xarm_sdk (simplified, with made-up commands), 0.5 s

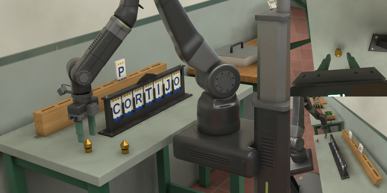R 369 320 59, 0 0 -100, 17 -99 0, 52. Base. Camera -732 1320 671, 61 -73 -32, -78 -62 -7
arm.set_servo_cartesian([369.4, 319.6, 59.2, 179.9, 0.0, 9.5])
arm.set_gripper_position(405)
base.move(0.0, 0.0, 0.0)

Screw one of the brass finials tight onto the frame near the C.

arm.set_servo_cartesian([369.4, 319.8, 27.3, 179.9, 0.0, 9.5])
base.move(-0.2, 0.2, 0.0)
